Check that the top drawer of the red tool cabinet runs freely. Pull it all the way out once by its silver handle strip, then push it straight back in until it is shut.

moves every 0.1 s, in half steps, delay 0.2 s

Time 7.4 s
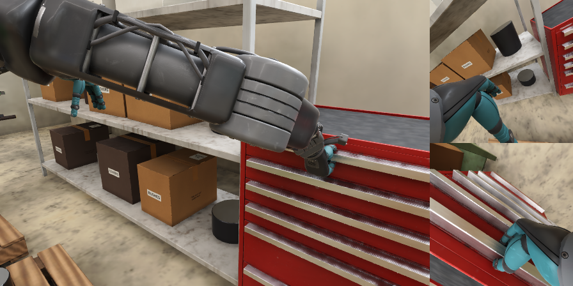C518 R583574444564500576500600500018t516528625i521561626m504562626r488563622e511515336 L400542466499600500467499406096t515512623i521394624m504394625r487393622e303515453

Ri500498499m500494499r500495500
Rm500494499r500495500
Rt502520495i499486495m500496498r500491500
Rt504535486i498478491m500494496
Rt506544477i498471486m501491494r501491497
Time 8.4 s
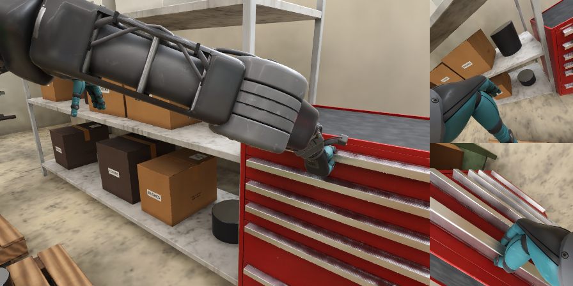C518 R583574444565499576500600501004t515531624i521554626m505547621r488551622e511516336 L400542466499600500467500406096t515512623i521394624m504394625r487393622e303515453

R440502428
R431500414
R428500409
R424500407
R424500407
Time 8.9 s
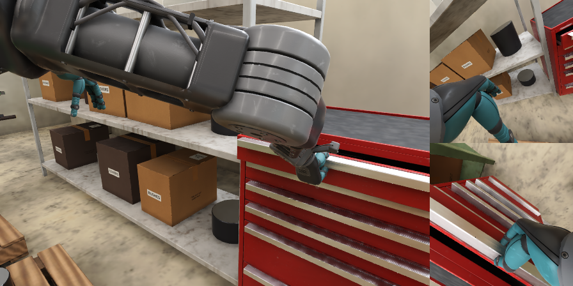C518 R572574430565498576501600502005t514531624i521555626m504547622r487551622e512507321 L400542466499600500467499406096t515512623i521394624m504394625r487393622e303515453

R424500407
R425500409
R425500409497500502500e490426485
R426500411e489434486
R426500411
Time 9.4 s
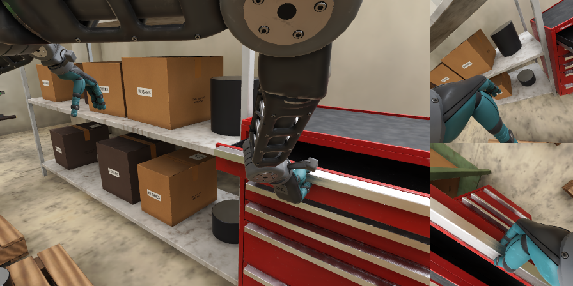C518 R553574407565498576501600502005t514531624i521555626m504547622r487551622e512483313 L400542466499600500467499406096t515512623i521394624m504394625r487393622e303515453

R429502414
R434502420m501497498
R441502429
R450500437
R458502447
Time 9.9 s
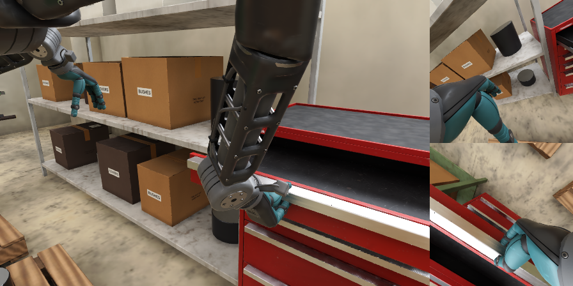C518 R534574385565498576501600502005t514531624i521555626m504547622r487551622e510470311 L400542466499600500467499406096t515512623i521394624m504394625r487393622e303514452

R465502456
R473500466
R479500473
R486502483t507543477i497470484m500498499
R491502489
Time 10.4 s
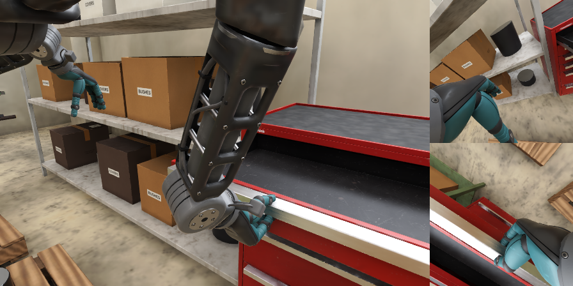C518 R524574373565498576501600502005t515531624i521555626m505547621r488551622e509467310 L400542466499600500467499406096t515512623i521394624m504394625r487393622e303514452

hold
hold
R502502499
R513502513
R529500533
R548500554
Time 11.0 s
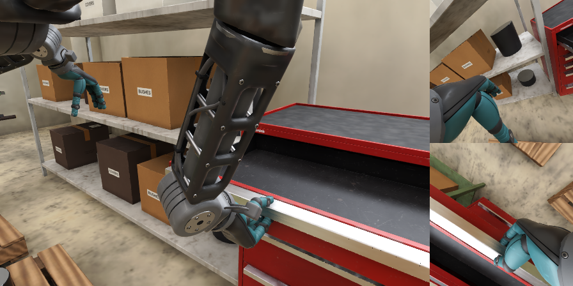C518 R523574372565498576501600502005t515531624i522554626m505547622r488550622e509467310 L400542466499600500467500406096t515512623i521394624m504394625r487393622e303514453

R564498574i497473486m500499500
R573498585
R577498590
R577498590
R576498588
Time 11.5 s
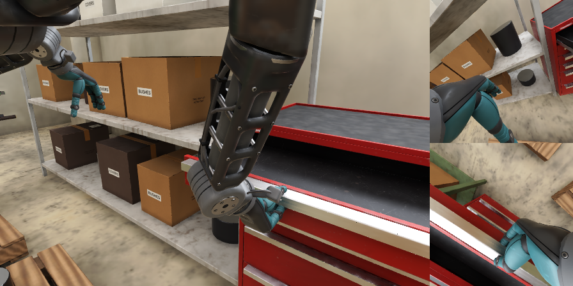C518 R534574385565498576501600502004t515530624i521553625m505546622r488549621e510470310 L400542466499600500467499406096t515512623i521394624m504394625r487393622e303514452

R574498587
R573498585
R573498585i497471485
R572498583
R571498582
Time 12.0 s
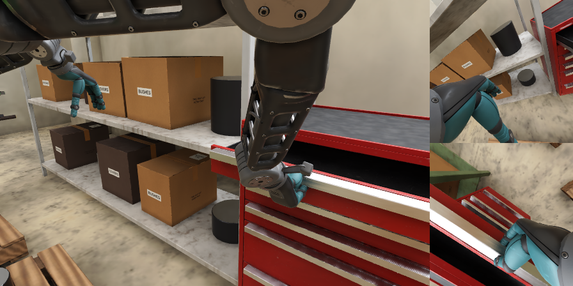C518 R553574407565498576501600502004t515530624i521553626m505546622r488550621e512484313 L400542466499600500467499406096t515512623i521394624m504394625r487393622e303514452

R567498577
R562500571
R556500563
R549500555
R541500549
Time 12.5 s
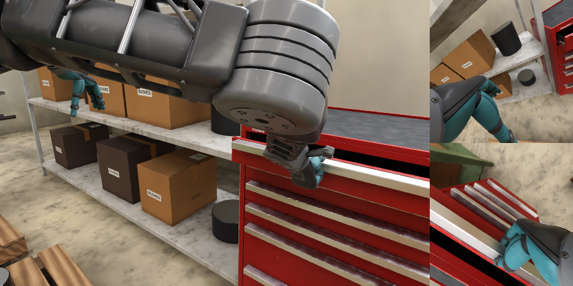C518 R570574428565498576501600502005t515530624i522554626m505546622r488550621e512506320 L400542466499600500467499406096t515512623i521394624m504394625r487393622e303514452

R536498543
R530498535
R525498528
R517498522
R511498514
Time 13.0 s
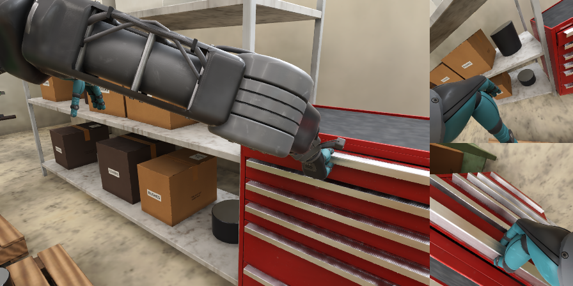C518 R581574441565498576501600502005t515530624i522554626m505546622r488550621e511516332 L400542466499600500467499406096t515512623i521394624m504394625r487393622e303514452

R504498505
hold
hold
R501500502t504534486i497476489m500499500r501495498
Rt501512497i499491497m500499500r500498499
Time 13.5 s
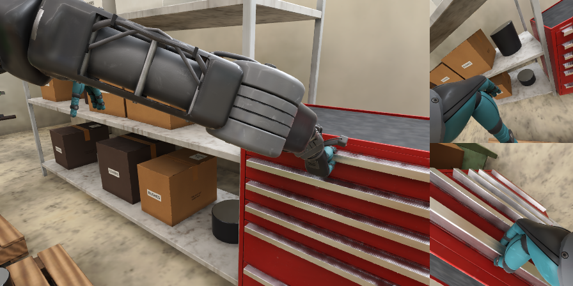C518 R584574444565498576501600502005t515531624i522554626m505546622r488550621e510517337 L400542466499600500467499406096t515512623i521394624m504394625r487393622e303514452

R500502500t500499500i500501500m500501500r500501500
Rt500497500i500503500m500503500r500503500
R499502498t500497499i500505499m500506500r500505500
R496502495t501488499i500521500m500521502r500519501
Rt501475499i499524499m500532503r500530500
R496502495t500473500i499531500m500536503r500533500
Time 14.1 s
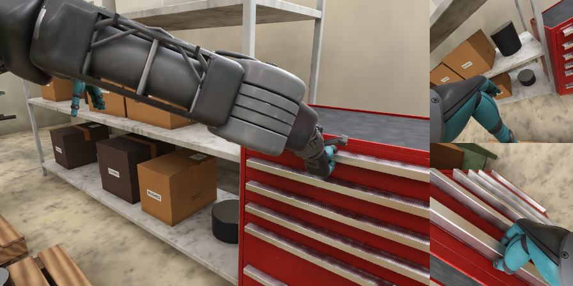C518 R584574444565499576501600501012t515526624i522557626m505549622r488553621e510517337 L400542466499600500467499406096t515512623i521394624m504394625r487393622e303514452

R493502491t500484500i499520499
R486502483t500495500m499513500r500513499
R478502472t500501500i500503499
R470500465r500503500
R461500454m500501500
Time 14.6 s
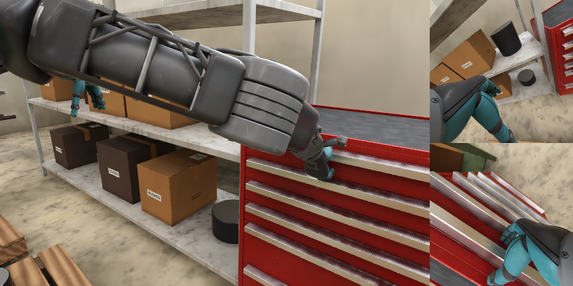C518 R582574442565500576500600500075t515500624i521592625m504589626r487590622e511516334 L400542466499600500467499406096t515512623i521394624m504394625r487393622e303514452

R455500447
R448500434
R442500431
R450500440
R462500459
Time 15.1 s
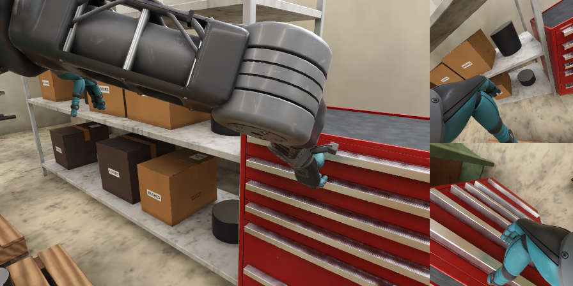C518 R571575429565500576500600500075t515501624i521592625m504591625r487593622e512507321 L400542466499600500467499406096t515512623i521394624m504394625r487393622e303514452

R481500479
hold
R500500500
hold
hold
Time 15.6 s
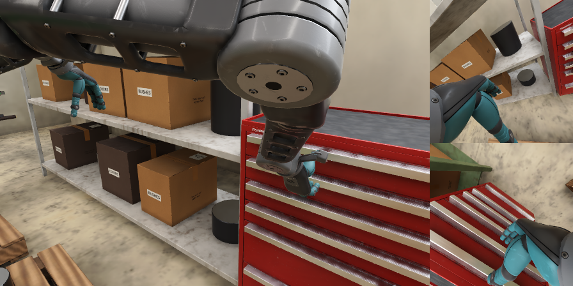C518 R563575420565500576500600500075t515501624i521592625m504591625r487593622e513497315 L400542466499600500467499406096t515512623i521394624m504394625r487393622e303514452

hold
hold
hold
R498502501
hold
R500500500
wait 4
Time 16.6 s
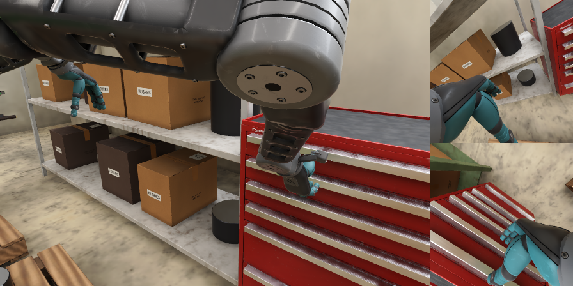C518 R563575420565500576500600500075t515501624i521592625m504591625r487593622e513497315 L400542466499600500467499406096t515512623i521394624m504394625r487393622e303514452

hold
hold
hold
hold
hold
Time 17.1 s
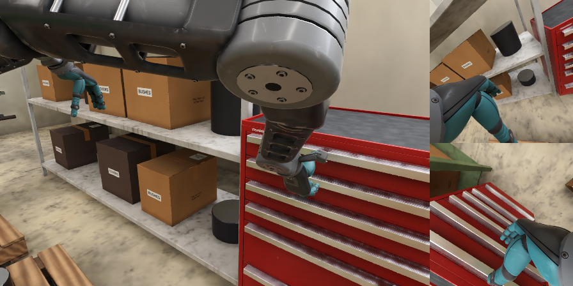C518 R563575420565500576500600500075t515501624i521592625m504591625r487593622e513497315 L400542466499600500467499406096t515512623i521394624m504394625r487393622e303514452

done
